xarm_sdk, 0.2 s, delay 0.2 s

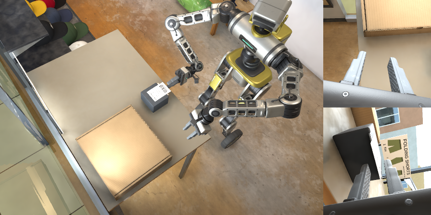R 456 -161 77, 100 3 -3, 3 0 100, 26. L 604 166 204, 48 -13 -87, -27 -96 0, 39. Base. Camera 1057 471 1403, -32 -36 -88, -81 59 5
right.set_servo_cartesian([456.1, -160.6, 76.6, 91.8, 0.0, 91.4])
right.set_gripper_position(197)
left.set_servo_cartesian([603.9, 165.7, 203.8, -179.8, -29.7, -15.5])
left.set_gripper_position(301)
base.move(0.0, 0.0, 0.0)

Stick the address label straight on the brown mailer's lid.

right.set_servo_cartesian([475.5, -159.6, 75.3, 91.8, 0.0, 91.4])
left.set_servo_cartesian([604.1, 166.0, 203.8, -179.8, -29.8, -15.5])
